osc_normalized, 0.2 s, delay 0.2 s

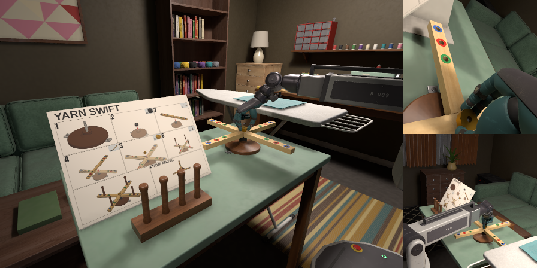R 637 233 97, 0 0 -100, 69 72 0, 20, tips 15 30 122, 23 65 123, 6 67 123, -8 30 74, -17 31 65. Base. Camera 68 926 400, 73 -58 -36, -62 -79 0

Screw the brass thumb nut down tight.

[0.001, 0.002, -0.001, 0.005, 0.007, -0.608, 0.89, 0.000, 0.021, -0.013, -0.002, -0.019, -0.002, -0.003, -0.021, -0.006, 0.001, -0.006, -0.020, 0.001, 0.005, -0.017, 0.000, 0.000, 0.000]
